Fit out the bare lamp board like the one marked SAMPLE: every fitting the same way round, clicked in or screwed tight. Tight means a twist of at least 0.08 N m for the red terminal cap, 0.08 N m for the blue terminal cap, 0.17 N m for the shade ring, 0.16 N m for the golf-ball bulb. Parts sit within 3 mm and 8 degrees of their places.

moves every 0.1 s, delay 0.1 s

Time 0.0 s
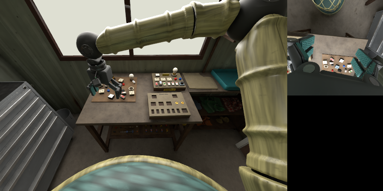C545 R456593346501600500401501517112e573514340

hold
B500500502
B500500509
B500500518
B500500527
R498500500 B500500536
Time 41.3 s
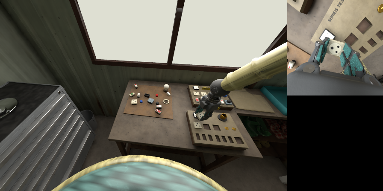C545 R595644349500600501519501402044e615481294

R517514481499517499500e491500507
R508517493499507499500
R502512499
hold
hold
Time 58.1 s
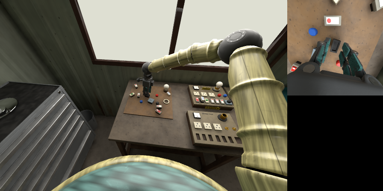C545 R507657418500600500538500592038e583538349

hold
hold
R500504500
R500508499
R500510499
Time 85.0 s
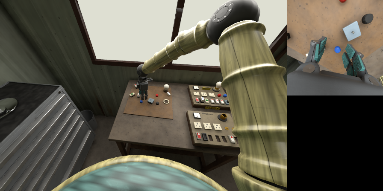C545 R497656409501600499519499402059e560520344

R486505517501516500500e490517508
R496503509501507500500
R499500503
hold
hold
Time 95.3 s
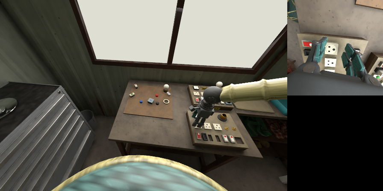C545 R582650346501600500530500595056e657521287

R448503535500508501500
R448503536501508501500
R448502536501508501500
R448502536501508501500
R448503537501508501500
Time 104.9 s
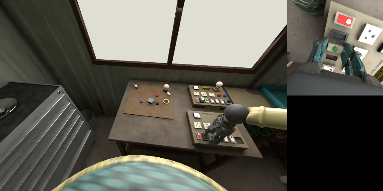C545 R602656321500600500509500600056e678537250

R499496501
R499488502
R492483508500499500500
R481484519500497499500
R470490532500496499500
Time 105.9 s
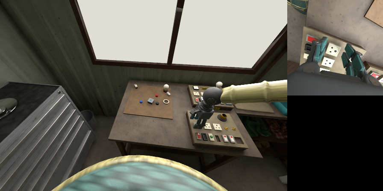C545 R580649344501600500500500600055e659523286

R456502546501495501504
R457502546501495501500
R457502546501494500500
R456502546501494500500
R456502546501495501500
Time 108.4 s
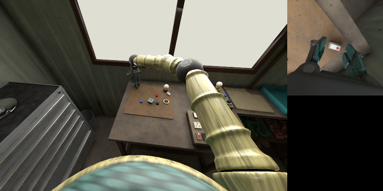C545 R481658449499600500458500591059e551567357

hold
hold
R502500500
hold
hold
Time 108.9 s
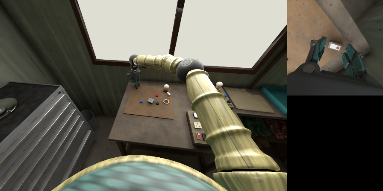C545 R481658449500600500458499591059e552567357

hold
R498504499500499500500
R498508499
R498511499e495503500
R499510500
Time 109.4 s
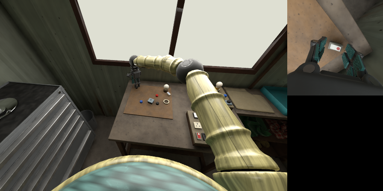C545 R481659449499600500457499591059e551568357

R499505500
hold
R501500499500500500473
R500501499
hold
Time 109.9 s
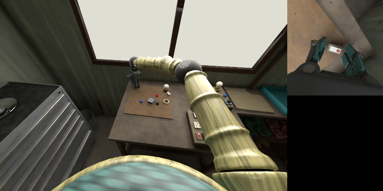C545 R481662449499600500457499591045e550568357

hold
hold
hold
R500492500
R502483498
R512476489500501500500
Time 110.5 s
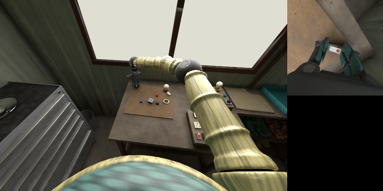C545 R481661449499600500457499590044e551568357

R522475478500503500500
R534482468499504500500
R541492460499505500500
R544497456499505500500
R544496455499505500500e554470483
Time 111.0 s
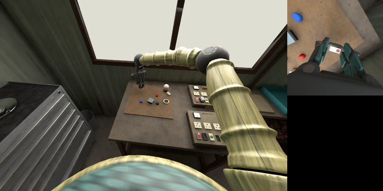C545 R495651436500600501463499593044e572551354

R545496456499505500500e550472481
R545496456498505500500e549475478
R545497456498505500500
R544497456499505500500
R544497456499505500500
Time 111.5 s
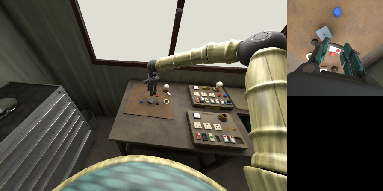C545 R519650411500600501472499596044e601536343

R544496456499505500500
R545496456499506499500
R545497456499506499500
R545497456499505500500
R545497456499505500500
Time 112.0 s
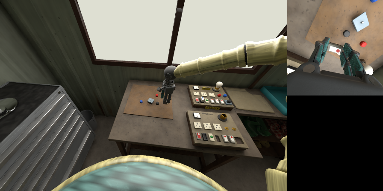C545 R543648388500600501482499598044e625527326

R545497456499505499500e539489459
R545497456499505499500e538491456
R544497456499505499500e539495453
R545497455499505500500e539499450
R546497455499505500500e539502446
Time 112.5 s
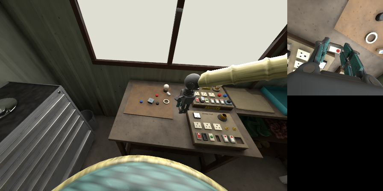C545 R568646364500600501491499600044e648522302

R545497455499506499500e538506442
R545497456499506499500
R544496457499505499500
R543496458499505499500
R541497460499505499500
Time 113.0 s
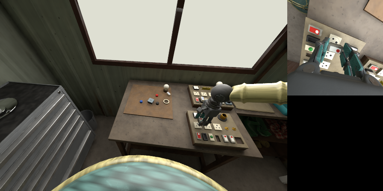C545 R592644340499600501501499600044e669528268

R537501464499504499500
R532506467499504499500
R525512474
R514516486499501499500
R506515495499501499500e502510497
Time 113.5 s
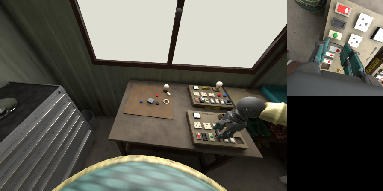C545 R610646322499600501508499600044e682548234

R501508499e500504502
Re500501500
hold
hold
hold
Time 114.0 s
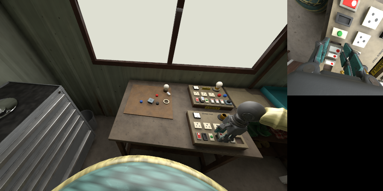C545 R612650320500600500509500600044e683550233

hold
R498500501
R498500501
hold
hold
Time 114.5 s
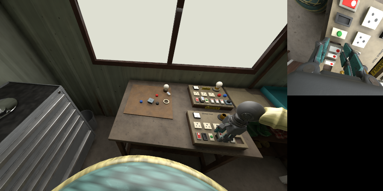C545 R612650320500600500509500600044e683550233

hold
R499502500
R499504500500501499500
R499507500
R499509500
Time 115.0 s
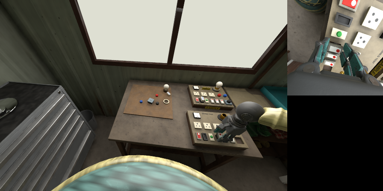C545 R611652320500600500510499600044e683549235

R500512500
R500514500500500501500
R499515500
R499516500
R499517500
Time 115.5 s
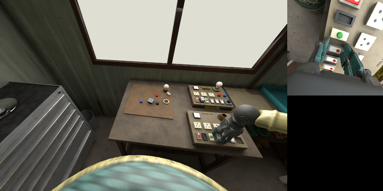C545 R612656321500600500510500600044e683549238

R499515500
R500505500
R500497500e502506493
R499495500e501504496
hold
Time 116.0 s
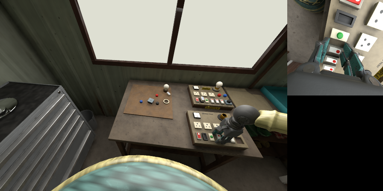C545 R611656320500600500510500600044e683549237

hold
R499495501500501500511
hold
hold
hold
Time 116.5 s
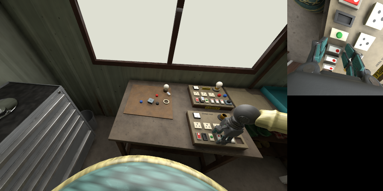C545 R611656320500600501510499599055e683550236

R499495500
R498486501
R491482507500501500500
R478486518500503500500
R467493528500504500500
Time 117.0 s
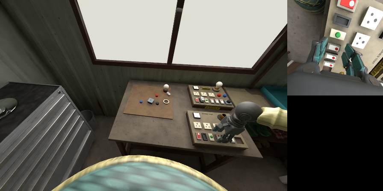C545 R610651322500600501511499599055e682547237

R461500533500504500500
R458503534500504500500
R455504536500505501500
R452504540500506501504e465486569
R450504542501506501500
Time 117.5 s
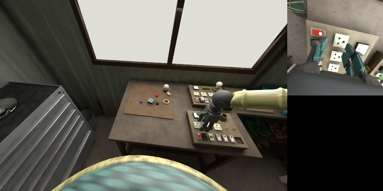C545 R587650341501600500520500598055e662526282

R449505542501506501500
R450505542501506501500
R450504542501506501500
R450504542501506501500
R450504542501506501500
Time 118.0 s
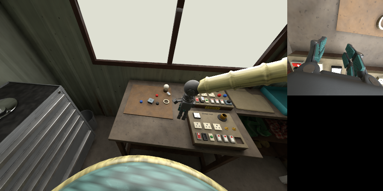C545 R560653364501600500531500595059e638524314

R450505542501506501500
R451505542501506500500
R451504542501506500500
R451504542501506501500
R453504540501505501500
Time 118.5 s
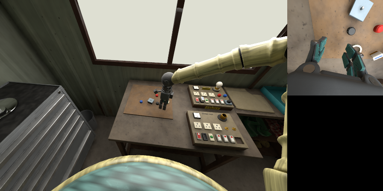C545 R535655384501600500541500591059e617528331

R457504538501505500500
R468505528501504500500
R481506517
R493504508501501501500
hold
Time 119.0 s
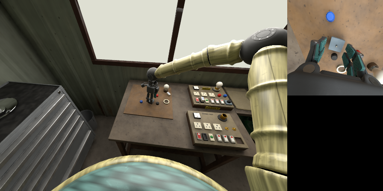C545 R515658401501600500548500588059e598536344

hold
R500499500
hold
hold
hold
R501500499
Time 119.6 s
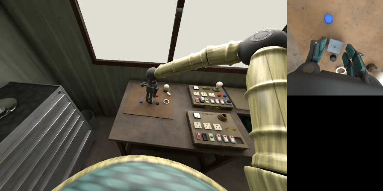C545 R515658402500600500548500588059e598536344

hold
hold
hold
R500507500
R499512500
R499510499
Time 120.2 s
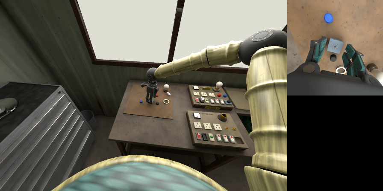C545 R515659402500600501548500588059e598537344

hold
R500500499
R500500500500501500473
hold
hold
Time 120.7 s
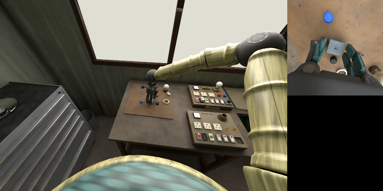C545 R515662401500600500549500587059e598538345

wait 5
R499500500
hold
hold
hold
R500491499
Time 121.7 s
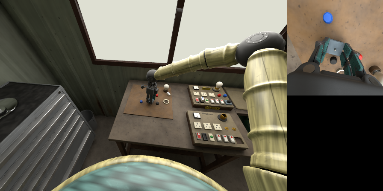C545 R515662401500600500549500587044e597538345

R501480498
R507464495500504500500
R515456490500510500500
R530465480500518500500
R543480472499526500500
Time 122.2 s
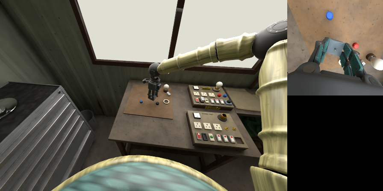C545 R522645396500600501562499579044e606526336

R550492467499530500500e534473468
R553498466499532500500
R553499465499533500500
R553499465499533500500
R554499465499532499500
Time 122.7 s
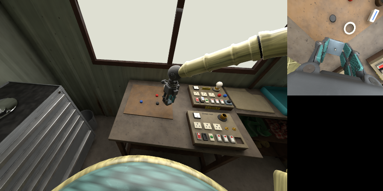C545 R548643380500600501593500536044e622515321

R553499465499532499500
R553499465499533500500
R553499465499533500500
R554499464499532499500
R554499465499532499500
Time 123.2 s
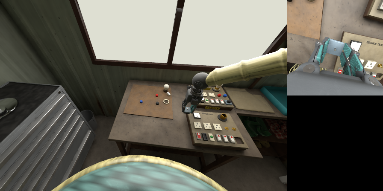C545 R579642359500600500595501469044e643506293

R553499465499533499500e524490452
R553499465499533499500e521491452
R554499465499533499500
R554499465499532499500
R555499464499533499500
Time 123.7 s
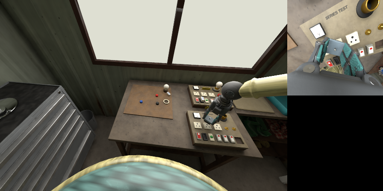C545 R605642341499600500564501423044e654504271

R555499464499533499500
R554499464499533499500
R553500465499532499500
R546507470499528499500e491483478
R538515476499523498500e478471508
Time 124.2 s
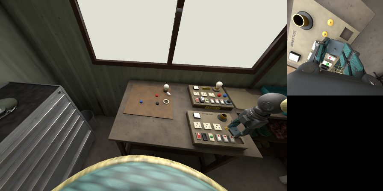C545 R633643323498600500509501400044e662503241

R523519486499514498500e478475526
R508518495e489491525
R502511498500501499500
hold
hold
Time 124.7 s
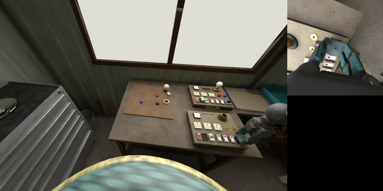C545 R642651317500600500491500400044e656496248

hold
hold
hold
R499502500500501500500
R498504500
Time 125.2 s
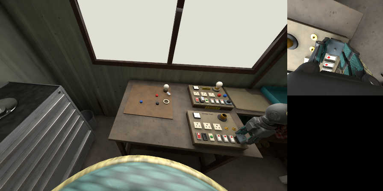C545 R642651317500600500491500400044e655496249

R498506500500501500500
R499509500
R500512500
R499515500
R499514500
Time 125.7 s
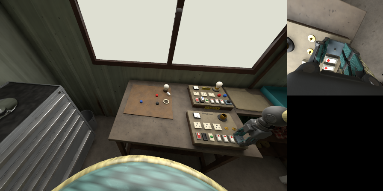C545 R642656317500600499490499401044e656498253

R499515500
hold
R499514500
R499506499
R499499499
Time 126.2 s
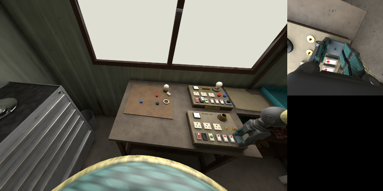C545 R642656318501600500490500401044e656498254

R499497500
hold
hold
R499497500500500500511
hold
hold
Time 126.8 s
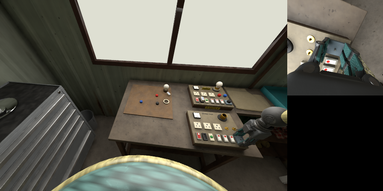C545 R642656317501600500490500401047e655497253

R499499500
R499495501
R499486501
R493480507500495500500
R483480518500489500500
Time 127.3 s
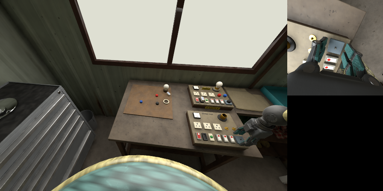C545 R642653317500600500490500401055e655496251

R474487531499482500500
R466497543499475500500
R460503549500472500500
R459504550500471500500
R458504550501471501477
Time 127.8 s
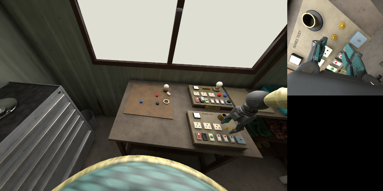C545 R625648338501600499532499405055e652500268

R458504550501471501500
R459504550501471501500
R458504550501471501500
R458504550501471500500
R459504550501470500500
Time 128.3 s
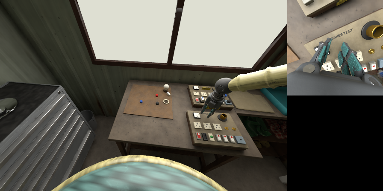C545 R604650362501600499574499432032e647507289

R459504550501470501500
R459504550501471501500
R460504549501471500500
R459504549501471500500
R459504550501471501500
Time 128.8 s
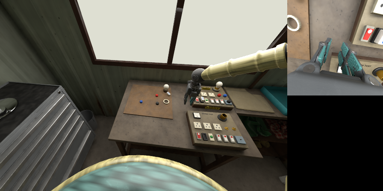C545 R582652390501600499598499482032e634519313

R459505550501471501500
R461505549501472500500
R463504547501473500500
R470506537501478500500
R482511522502487500500
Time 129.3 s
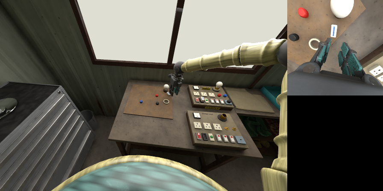C545 R560654416501600499593500535032e619534333

R493510510502494500500
R498505504
hold
hold
hold
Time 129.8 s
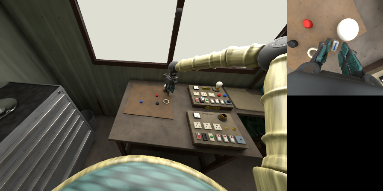C545 R555658423501600500588499547032e614539338

R500505499
R499510499e497502502
R499512499
R499510499
R500506499
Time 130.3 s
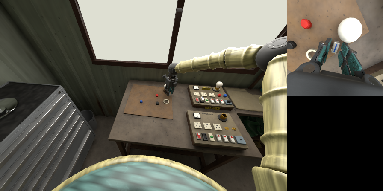C545 R555661422501600500588499547032e613540338

R500502500
hold
R499500500500500500477
hold
hold
R500500500
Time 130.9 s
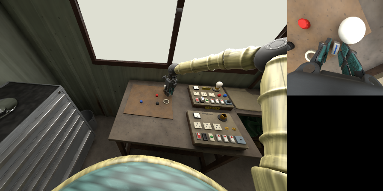C545 R555663422500600500588499547032e613541339

hold
hold
hold
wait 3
R500491498
R502483495500501500500
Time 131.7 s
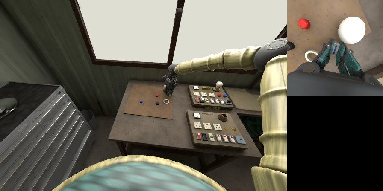C545 R555663422500600500588499547017e613541339

R507481481500503500500
R512484466500506500500
R517488452499508500500
R520490444499509500500
R521492441499510500500
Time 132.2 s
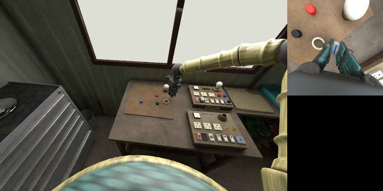C545 R561654405501600501592499538017e625527326

R522492440499510501500e527473464
R522492440499510500500e525474463
R522491440499510500500
R521491440499510500500
R522492440498510500500
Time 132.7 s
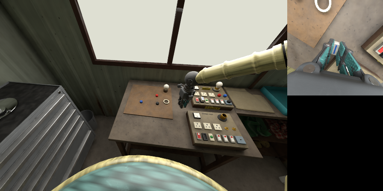C545 R572650376500600501598500522017e637516309

R522492440498510500500
R521492441499510500500
R521492440499510499500
R522492441499510499500
R521494445499509499500
